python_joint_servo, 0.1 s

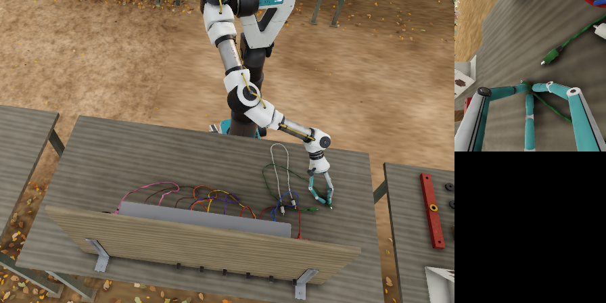R joints 68 -1 -107 62 -154 49 84, 673 167 14, 69 17 -71, -69 -17 -71, 11, tips 0 -13 200, 11 5 199, -11 5 199. Torso joints 501. Base. Camera 1186 -473 1426, -50 16 -85, 23 97 5
arm.servo_j([1.190, -0.013, -1.864, 1.088, -2.685, 0.859, 1.467])
arm.gripper.move(0.011)
arm.move_thumb(0.000, -0.013, 0.200)
arm.move_index(0.011, 0.005, 0.199)
arm.move_middle(-0.011, 0.005, 0.199)
torso.move(0.501)
base.move(0.000, 0.000, 0.000)

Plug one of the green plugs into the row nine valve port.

arm.servo_j([1.186, -0.015, -1.864, 1.079, -2.687, 0.853, 1.466])
arm.gripper.move(0.013)
arm.move_thumb(0.000, -0.012, 0.199)
arm.move_index(0.011, 0.007, 0.199)
arm.move_middle(-0.012, 0.006, 0.199)
